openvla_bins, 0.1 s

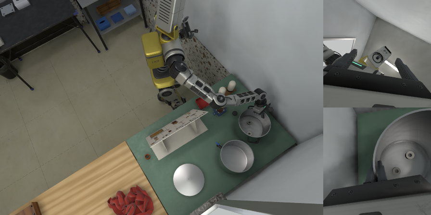R 694 57 1457, 41 67 62, -74 64 -20, 6. L 194 -566 1484, 10 5 -99, -33 -94 -8, 110. Base. Camera 1525, -10 -39 -92

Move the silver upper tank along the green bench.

128 128 128 128 128 128 69 128 128 128 128 128 128 255 128 128 128
